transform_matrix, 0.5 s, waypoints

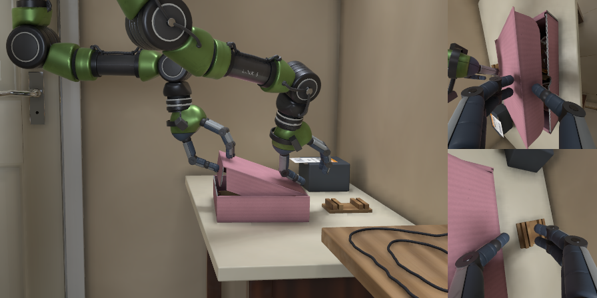R 654 -74 86, 58 21 -78, 80 -31 51, 41, tips 0 -30 146, 12 27 147, -12 27 146. L 457 -5 118, 59 -38 -71, -60 39 -70, 29, tips 0 24 145, 12 -22 146, -12 -22 147. Base. Camera -86 -1463 366, 35 93 -14, 94 -35 1
right matrix: 0.130 0.802 0.583 0.654 0.928 -0.306 0.213 -0.074 0.349 0.514 -0.784 0.086; gripper: 0.041; thumb: 0.000 -0.030 0.146; index: 0.012 0.027 0.147; middle: -0.012 0.027 0.146
left matrix: -0.543 -0.599 0.588 0.457 -0.840 0.386 -0.382 -0.005 0.002 -0.701 -0.713 0.118; gripper: 0.029; thumb: 0.000 0.024 0.145; index: 0.012 -0.022 0.146; middle: -0.012 -0.022 0.147
base: 0.000 0.000 0.000

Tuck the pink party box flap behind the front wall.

right matrix: 0.129 0.803 0.581 0.652 0.928 -0.304 0.214 -0.073 0.349 0.512 -0.785 0.084; gripper: 0.047; thumb: 0.000 -0.036 0.146; index: 0.012 0.027 0.146
left matrix: -0.544 -0.591 0.596 0.458 -0.839 0.383 -0.386 -0.007 0.000 -0.710 -0.704 0.089; gripper: 0.026; thumb: 0.000 0.021 0.145; middle: -0.012 -0.022 0.146
